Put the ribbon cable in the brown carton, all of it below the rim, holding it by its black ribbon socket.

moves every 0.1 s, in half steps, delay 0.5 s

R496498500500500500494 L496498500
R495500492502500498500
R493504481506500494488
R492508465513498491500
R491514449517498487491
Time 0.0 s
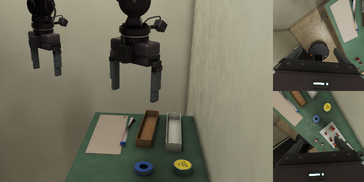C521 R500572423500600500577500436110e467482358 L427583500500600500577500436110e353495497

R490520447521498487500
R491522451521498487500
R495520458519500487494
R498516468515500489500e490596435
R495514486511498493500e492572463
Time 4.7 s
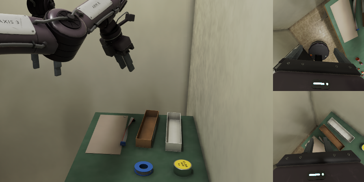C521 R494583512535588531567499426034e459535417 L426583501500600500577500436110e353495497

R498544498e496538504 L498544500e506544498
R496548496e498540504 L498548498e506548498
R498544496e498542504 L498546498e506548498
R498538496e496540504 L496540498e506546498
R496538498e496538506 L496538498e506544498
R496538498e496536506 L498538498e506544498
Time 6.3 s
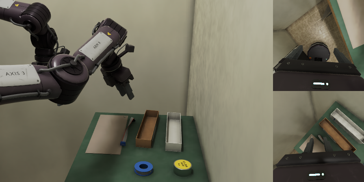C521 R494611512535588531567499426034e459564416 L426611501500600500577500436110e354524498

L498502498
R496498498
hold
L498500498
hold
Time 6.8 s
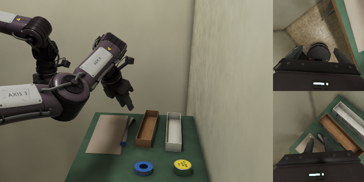C521 R494620512535588531567499426034e459572417 L426620501500600500577500436110e353532497

R502510502498504502500
R509522509496512506500
R515534515495516508500
R519538517495516508500
R517540513496514506500e436470550
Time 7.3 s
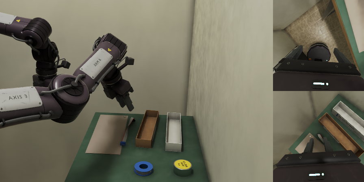C521 R494620512535588531567499426034e459572417 L426620501500600500577500436110e354532497

R510540505498508502500e462496525
R506538498498504502500e485516507
R504518496
hold
hold
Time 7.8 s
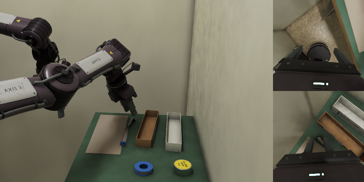C521 R499628516533591524558500419034e447565428 L427620501500600500577500436110e354532497

R494498494500500498466
hold
hold
hold
hold
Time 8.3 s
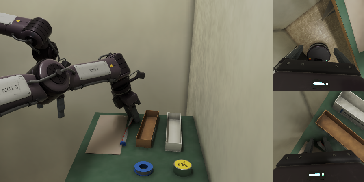C521 R501634517532592521556500417034e445566429 L427620500500600500577500436110e354532497

hold
hold
hold
hold
R497496492
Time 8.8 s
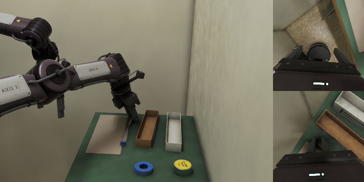C521 R501634517533592521556499417017e445567429 L426620501500600500577500436110e354532497

R497488492
R495478492e510504497
R493464487e519512487
R493450479e527514482
R494434472e527508480
R492424463
R489414455
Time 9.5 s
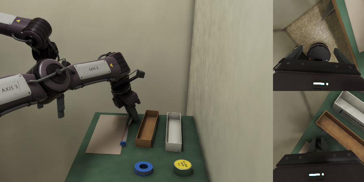C521 R501632517533592521556499417016e446567429 L426620501500600500577500436110e354532497

R489412451
R493434459
R492456473e498486502
R491464483500500502500e489512507
R491466483e479536513
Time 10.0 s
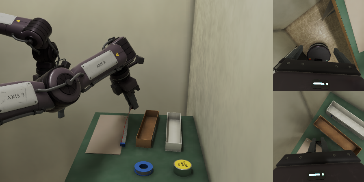C521 R500614510533592522556500417016e454569422 L427620500500600500577500436110e354532497

R496468478500502500500e475540514
R498466474e475530514
R498458472500502498500e475516516
R500454474500502498500e475508514
R502454474498504498500e479528507
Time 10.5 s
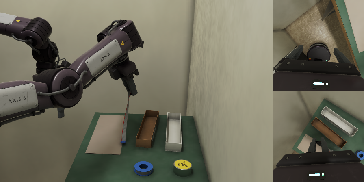C521 R499601504532592522556501417016e453570423 L427620501500600500577500436110e354532497

R506450474500506498500e490534497
R510444477502506498500e502512494
R519450483504506498500e519488491
R524466494504506498500e529474488
R526480502502508498500e533472484
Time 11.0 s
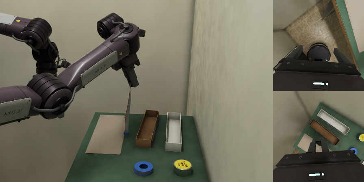C521 R500590498533592521554500416016e445577427 L426620500500600500577500436110e354532497

R526490504502508498500e533474482
R524496504504508498500e527480484
R524498502504508498500e523478486
R524498502504508496500e525476484
R524498502504506496500
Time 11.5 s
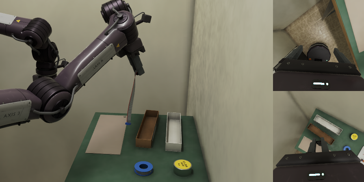C521 R506580495536591521548501412016e448576425 L427620500500600500577500436110e354532497

R520498501502506498500
R516496499502506498500
R508498501
R504498498502502500500
R500498498
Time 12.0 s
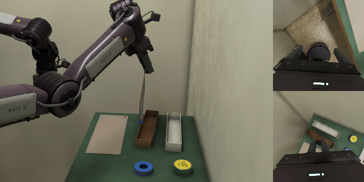C521 R514580496539590521542503409016e454571422 L427620500500600500577500436110e354532497

hold
hold
hold
hold
hold
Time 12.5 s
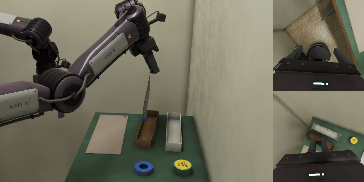C521 R517580497540589521538504408016e456568420 L427620500500600500577500436110e354532497

R494498498
hold
R494498498
hold
hold
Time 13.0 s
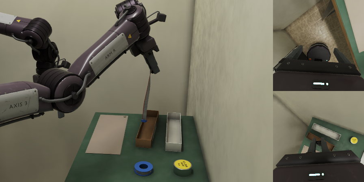C521 R517580497540589521538504408016e456568420 L427620500500600500577500436110e354532497

hold
hold
hold
hold
hold
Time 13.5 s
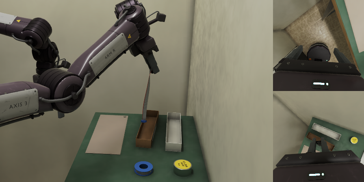C521 R517580497540589521538504408016e456568420 L427620500500600500577500436110e354532497

hold
R498498496
R500500496
R504510496
R506522496
R502538496
R500552496e509524489
